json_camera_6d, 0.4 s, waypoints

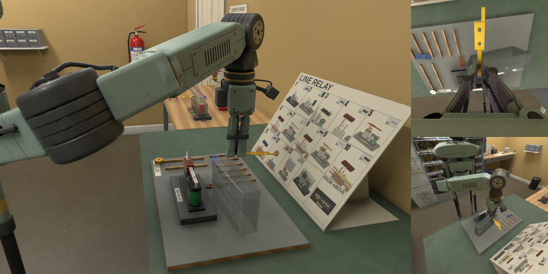R 67 25 667, -1 93 37, 12 37 -92, 7. Base. Camera 1266, 1 -93 -37
{"arm": {"position": [0.067, 0.025, 0.667], "rotation": [0.992, -0.032, 0.119, 0.122, 0.366, -0.923], "gripper": 0.007}, "base": [0.000, 0.000, 0.000]}

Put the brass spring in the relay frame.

{"arm": {"position": [0.034, 0.026, 0.658], "rotation": [0.751, -0.232, 0.619, 0.661, 0.291, -0.692], "gripper": 0.000}, "base": [0.000, 0.000, 0.000]}
